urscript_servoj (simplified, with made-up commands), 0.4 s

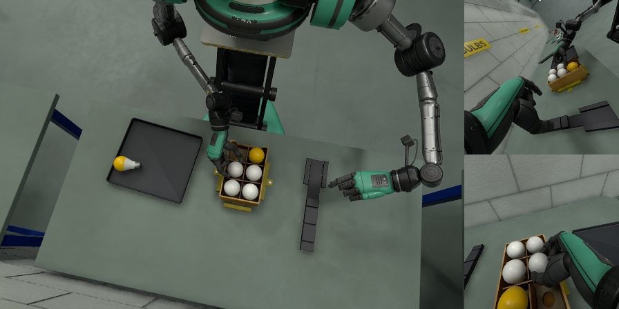R joints -8 14 -41 113 -27 -50 98, 400 32 944, 35 62 -70, 87 -49 1, 31, tips 15 14 124, 14 79 125, 6 43 72, -10 41 64, -21 39 57. L joints 8 61 -6 81 121 -80 -88, 413 363 1033, 11 -36 -93, -23 90 -38, 43, tips 15 -7 124, 15 -86 126, 7 -44 74, -10 -40 66, -21 -39 59. Torso joints 418. Base. Camera 651 85 1941, -28 -6 -96, -20 98 -1
right: servoj([-0.1336, 0.2388, -0.7150, 1.9694, -0.4685, -0.8711, 1.7119])
right: rq_move(171)
right: set_thumb([0.015, 0.014, 0.124])
right: set_index([0.014, 0.079, 0.125])
right: set_middle([0.006, 0.043, 0.072])
right: set_ring([-0.010, 0.041, 0.064])
right: set_little([-0.021, 0.039, 0.057])
left: servoj([0.1319, 1.0679, -0.1101, 1.4093, 2.1057, -1.3953, -1.5388])
left: rq_move(141)
left: set_thumb([0.015, -0.007, 0.124])
left: set_index([0.015, -0.086, 0.126])
left: set_middle([0.007, -0.044, 0.074])
left: set_ring([-0.010, -0.040, 0.066])
left: set_little([-0.021, -0.039, 0.059])
set_torso([0.418])
set_base([0.000, 0.000, 0.0000])

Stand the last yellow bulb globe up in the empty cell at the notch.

right: servoj([-0.1214, 0.2511, -0.7072, 2.0433, -0.4162, -0.9411, 1.6596])
right: rq_move(158)
right: set_thumb([0.015, 0.010, 0.124])
right: set_index([0.014, 0.084, 0.125])
right: set_middle([0.006, 0.044, 0.074])
right: set_ring([-0.010, 0.040, 0.065])
right: set_little([-0.021, 0.039, 0.059])
left: set_index([0.014, -0.087, 0.126])
left: set_little([-0.022, -0.039, 0.059])
set_base([0.000, 0.000, 0.0001])
